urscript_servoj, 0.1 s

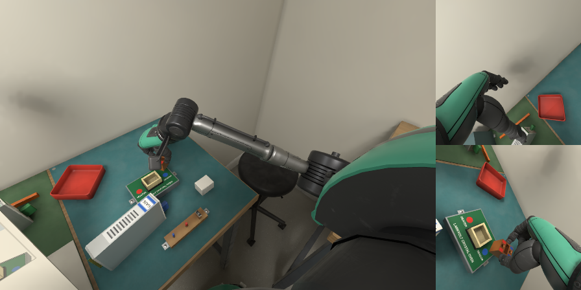R joints 35 36 -40 114 35 -75 5, 490 -102 91, 13 -16 -98, 76 65 -1, 11, tips 15 29 124, 15 64 125, 6 45 63, -10 42 56, -22 41 51. L joints 76 36 -43 98 50 -101 40, 560 172 334, 0 0 -100, -100 0 0, 96, tips 15 12 123, 21 -106 124, 4 -106 125, -13 -107 122, -28 -104 102. Torso joints 318. Base. Camera 95 -43 526, 59 -38 -71, -52 -85 3
servoj([0.6069, 0.6248, -0.7068, 1.9834, 0.6055, -1.3101, 0.0835]) # right
rq_move(227) # right
set_thumb([0.015, 0.029, 0.124]) # right
set_index([0.015, 0.064, 0.125]) # right
set_middle([0.006, 0.045, 0.063]) # right
set_ring([-0.010, 0.042, 0.056]) # right
set_little([-0.022, 0.041, 0.051]) # right
servoj([1.3236, 0.6316, -0.7542, 1.7073, 0.8657, -1.7573, 0.6931]) # left
rq_move(0) # left
set_thumb([0.015, 0.012, 0.123]) # left
set_index([0.021, -0.106, 0.124]) # left
set_middle([0.004, -0.106, 0.125]) # left
set_ring([-0.013, -0.107, 0.122]) # left
set_little([-0.028, -0.104, 0.102]) # left
set_torso([0.318])
set_base([0.000, 0.000, 0.0000])

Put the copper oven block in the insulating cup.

servoj([0.6189, 0.5433, -0.7490, 2.0092, 0.4283, -1.4413, 0.2863]) # right
rq_move(255) # right
set_thumb([0.017, 0.049, 0.118]) # right
set_index([0.019, 0.044, 0.118]) # right
set_ring([-0.011, 0.043, 0.056]) # right
set_little([-0.021, 0.041, 0.051]) # right
servoj([1.3228, 0.6326, -0.7536, 1.7084, 0.8662, -1.7569, 0.6932]) # left
set_base([0.000, 0.000, 0.0002])
